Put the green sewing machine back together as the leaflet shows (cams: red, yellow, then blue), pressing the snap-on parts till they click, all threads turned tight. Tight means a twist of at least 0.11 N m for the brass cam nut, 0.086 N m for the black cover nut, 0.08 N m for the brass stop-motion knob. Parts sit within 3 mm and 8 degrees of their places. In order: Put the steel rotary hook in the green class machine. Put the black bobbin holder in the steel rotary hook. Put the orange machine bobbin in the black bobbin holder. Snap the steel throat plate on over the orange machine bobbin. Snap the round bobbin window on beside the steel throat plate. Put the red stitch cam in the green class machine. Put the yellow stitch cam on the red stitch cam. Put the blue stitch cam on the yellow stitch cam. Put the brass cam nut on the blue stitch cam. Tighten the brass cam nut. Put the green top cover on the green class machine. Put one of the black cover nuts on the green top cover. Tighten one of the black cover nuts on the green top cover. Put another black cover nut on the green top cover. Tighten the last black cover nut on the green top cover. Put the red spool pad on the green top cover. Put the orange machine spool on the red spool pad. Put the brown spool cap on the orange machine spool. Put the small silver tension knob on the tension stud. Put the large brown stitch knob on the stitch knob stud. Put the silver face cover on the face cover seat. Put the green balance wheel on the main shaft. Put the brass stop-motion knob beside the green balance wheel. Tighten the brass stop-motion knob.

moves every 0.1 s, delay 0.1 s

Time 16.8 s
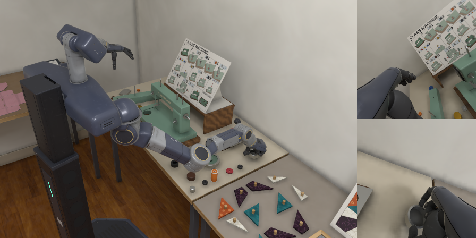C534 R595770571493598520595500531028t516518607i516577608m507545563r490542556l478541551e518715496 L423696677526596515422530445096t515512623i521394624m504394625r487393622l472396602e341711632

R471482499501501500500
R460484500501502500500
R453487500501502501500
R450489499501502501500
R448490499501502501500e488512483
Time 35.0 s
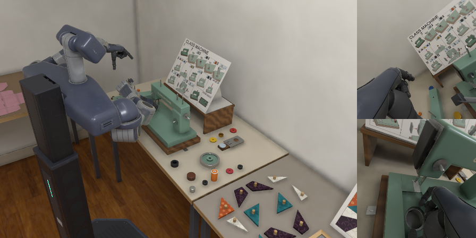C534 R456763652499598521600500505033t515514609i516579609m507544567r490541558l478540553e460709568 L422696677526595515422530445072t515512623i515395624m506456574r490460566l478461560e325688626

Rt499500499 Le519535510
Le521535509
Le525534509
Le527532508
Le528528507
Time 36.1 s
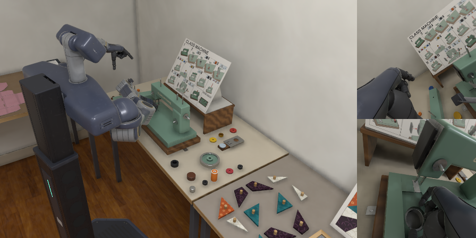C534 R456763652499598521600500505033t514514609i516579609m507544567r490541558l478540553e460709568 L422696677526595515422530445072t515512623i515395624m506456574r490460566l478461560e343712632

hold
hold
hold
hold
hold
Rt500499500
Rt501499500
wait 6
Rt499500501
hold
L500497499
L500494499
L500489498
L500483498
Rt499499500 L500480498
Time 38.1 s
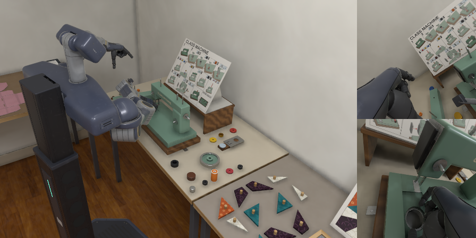C534 R455763652499598521600500505033t515514609i516579609m507544567r490541558l478540553e460709568 L422694677526595515422530445072t515512623i515395624m506456574r490460566l478461560e343710633

L500479498
L500482498
Rt499500499 L500487498
L500492499
L500496499
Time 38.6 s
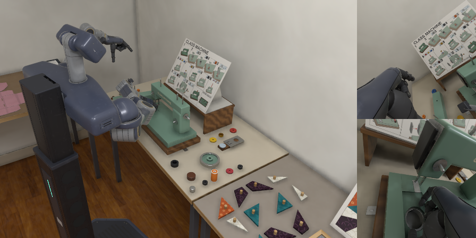C534 R456763652499598521600500505033t515514609i516579609m507544567r490541558l478540553e460709568 L422684677526596515422529445072t515512623i515395624m506456574r490460566l478461560e344703637

hold
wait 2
Rt499499501 L502499498
L508500496500501500500
L517501492499504500500
L526501487498507500500
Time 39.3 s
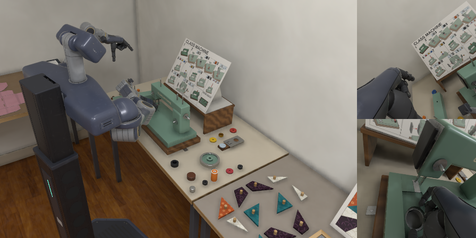C534 R456763652499598521600500505033t514514609i516579609m507544567r490541558l478540553e460709568 L425684676526596514421529446072t515512623i515395624m506456574r490460566l478461560e346702638

L536502482498509501500
L544504475497511502500e525492512
Rt500499500 L551505468497513502500e529492512
L556505461496515502500e537492512
L559506454496516502500e542494510
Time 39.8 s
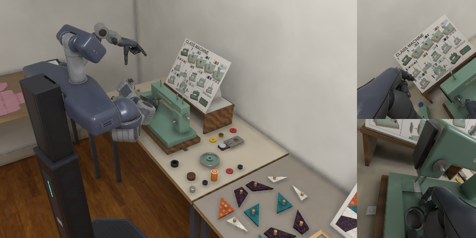C534 R456763652499598521600500505033t514514609i516579609m507544567r490541558l478540553e460709568 L445686666525597505412525460072t515512623i515395624m506456574r490460566l478461560e357700643

L559507446496517503500e546492508
L557507438496518504500e549491505
L554508431496519504500e551491501
L549508425496518504500e553492496
L543508421497518504500e552492492
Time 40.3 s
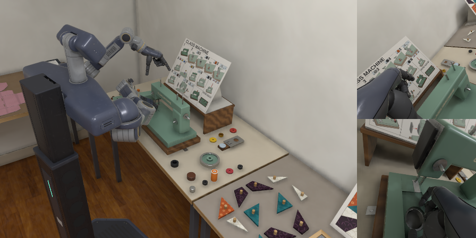C534 R456763652499598521600500505033t515513609i516579609m507544567r490541558l478540553e460709568 L480691630516598488401515493072t515512623i515395624m506456574r490460566l478461560e390693646

L536508420498518504500e551491488
L528508420498517504500e549492484
L521508422498515504500e544493482
L515507427499514504500e540493480
L509506433499513504500e537494478
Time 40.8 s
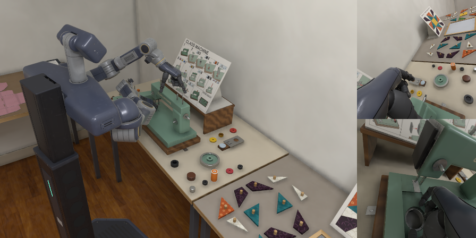C534 R456763652499598521600500505033t515513609i516579609m507544567r490541558l478540553e460709568 L496696587502598481403506525072t515512623i515395624m506456574r490460566l478461560e416688637

L504506439499511503500e531494479
Rt499499501 L501506448500510503500e524495482
L499504458500508502500e519497484
L498502468500506502500e514499487
L498502479500504501500e509498492
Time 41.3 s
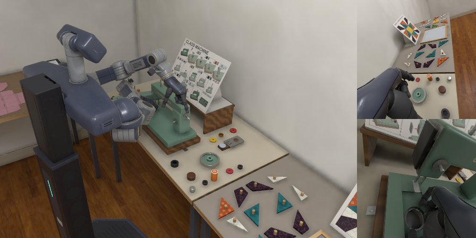C534 R456763652499598521600500505033t515513610i516579609m507544567r490541558l478540553e459708568 L497698558492598481410501543072t515512623i515395624m506456574r490460566l478461560e429684627

L499501489
Rt499499500
hold
hold
hold
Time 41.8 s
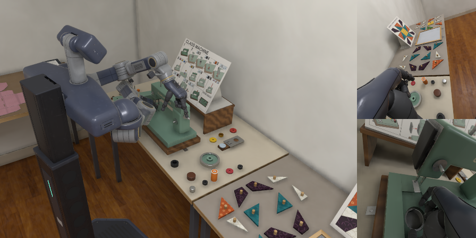C534 R456763652499598521600500505033t515513609i516579609m507544567r490541558l478540553e460709568 L497699554491598482411500545072t515512623i515395624m506456574r490460566l478461560e430684626

hold
Rt499499500
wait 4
Rt499498500
hold
hold
hold
Le503511496
hold
Rt499498501
hold
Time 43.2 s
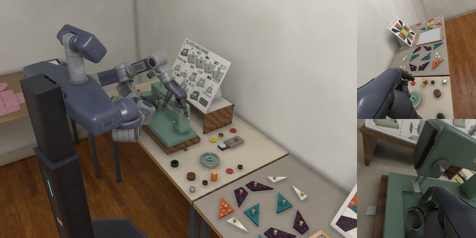C534 R456763652499598521600500505034t514512609i516579609m507544567r490541558l478540553e460709568 L497699554491598481411500545072t515512623i515395624m506456574r490460566l478461560e431687625

hold
hold
Rt499498500
Rt499497500
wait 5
Rt499497500
hold
Rt499496500
Rt499496501
hold
hold
L499500499
Rt499495500
Rt500495500
hold
Rt500495500
Rt500494500
hold
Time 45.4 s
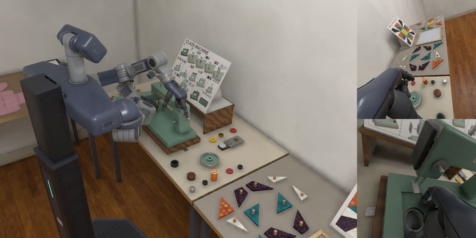C534 R456763652499598521600500505037t515509609i516579609m507544567r490541558l478540553e460709568 L497699554491598482411500545072t515512623i515395624m506456574r490460566l478461560e431687625

hold
Rt500495500
hold
hold
hold
Rt500495500
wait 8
Re495504499
Re491510497
Re490511497
Re489510497
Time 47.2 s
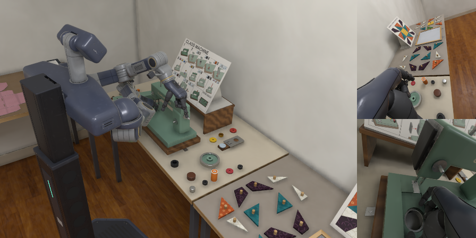C534 R456763652499598521600500505038t517508609i516579609m507544567r490541558l478540553e458711567 L497699555491598482411500545072t515512623i515395624m506456574r490460566l478461560e431687625

Re488509497
Re488508497
Re488508497
Re487507497
Re486506497
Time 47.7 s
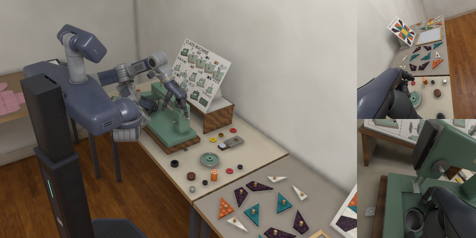C534 R456763652499598521600500505038t517508609i516579609m507544567r490541558l478540553e453716565 L497699554491598482411500545072t515512623i515395624m506456574r490460566l478461560e431687625

Re486505497
R497499498e488505497
R496497496501500498500e493507496
R496494492502499497500e498512493
R496491487504498495500
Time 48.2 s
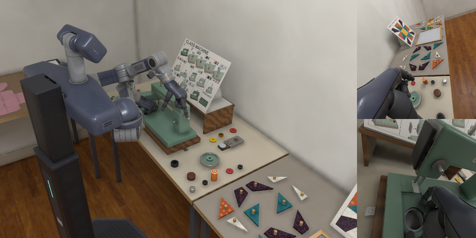C534 R456763652500598521600499505037t518509610i516579609m507544567r490541558l478540553e447720563 L497699555491598482411500545072t515512623i515395624m506456574r490460566l478461560e431687625

R497489480507497493500
R501491473510496490500t498505499m500500503r500500502l500500502
R505492469511495487500t499509499m500500505l500500503
R508493468511494486500t500509499m500500505l500500503
R510494467510494486500m500500504r500500502l500500503
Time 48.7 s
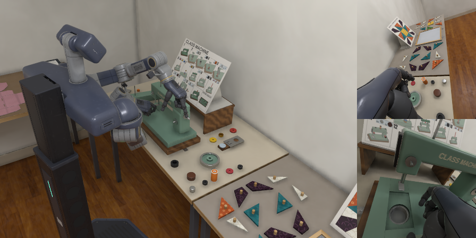C534 R456758641513593535598483511037t515509609i516579609m507544570r490541560l478540555e452736550 L497699554491598482411500545072t515512623i515395624m506456574r490460566l478461560e431687625

R513494466510494485500
R516493465510495485500r500500502
R519493463509495485500r500500502l501500501
R523493462509494484500m500500501r500500502l501500501
R527493461508494484500r500500502
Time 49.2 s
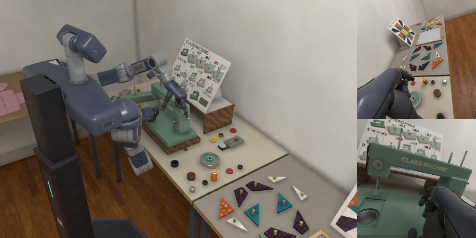C534 R465754623531579553588455516032t516514608i516579609m507544574r490541563l478540558e459751525 L497699554491598482411500545072t515512623i515395624m506456574r490460566l478461560e431687625

R529492460506494484500l500500501
R531492460505495485500r500500501l500499501
R533492460504495486500r500499501
R535492461502495488500
R536493462500495489500r500499501l501500500
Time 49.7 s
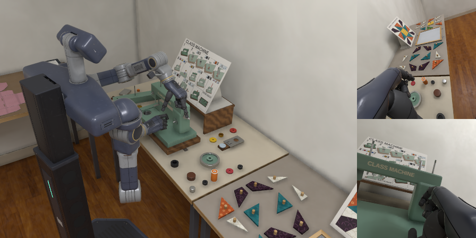C534 R482750602543562565570431519032t516514608i516579609m507544574r490541565l478539559e448756487 L497699554491598482411500545072t515512623i515395624m506456574r490460566l478461560e431687625

R537493462498495491500
R536493464496496494500
R533493468495496496500
R530494471495496497500
R526493473495497498500
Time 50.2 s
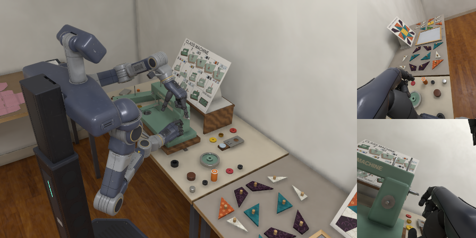C534 R502746582546560566558424529032t516514608i516579609m507544574r490540566l479539559e432748470 L497699554491598482411500545072t515512623i515395624m506456574r490460566l478461560e431687625

R523493476495497500500
R522495478494497501500
R523495478493498501500e532494478
R524495477493498502500e534490478
R524494477492497503500e538485475
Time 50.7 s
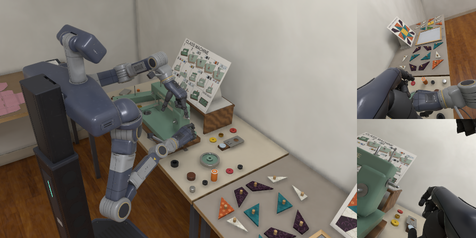C534 R515743568542567562556428541032t516514608i516579609m507544574r490540566l479539559e443745459 L497699554491598482411500545072t515512623i515395624m506456574r490460566l478461560e431687625

R526494475491496504500e545476471
R530494472489496506500e556461465
R533494471487496507500e560448466
R534495474486496508500e556440474
R533497479486496509500e548444486
